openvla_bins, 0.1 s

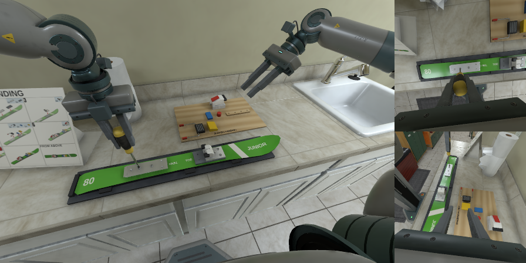R 194 -159 562, -64 63 44, -23 -70 67, 44. L -213 32 430, -1 70 72, 96 -19 19, 29. Base. Head -14 46. Camera 524, 0 -69 -72

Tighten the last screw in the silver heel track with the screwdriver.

128 128 128 128 128 128 88 128 128 128 128 160 161 0 128 128 128 128 128
